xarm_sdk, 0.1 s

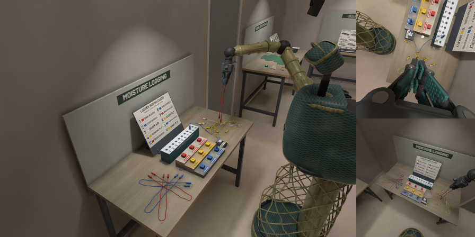R 668 -249 462, 5 21 -98, 98 -19 1, 2. Base. Camera 300 1427 1166, 37 -77 -52, -91 -40 -5
arm.set_servo_cartesian([668.5, -248.9, 462.2, 179.7, -12.5, 79.2])
arm.set_gripper_position(17)
base.move(0.0, 0.0, 0.0)

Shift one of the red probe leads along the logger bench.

arm.set_servo_cartesian([668.4, -248.8, 462.4, 179.7, -12.5, 79.2])
arm.set_gripper_position(0)
base.move(-0.1, 0.0, 0.0)
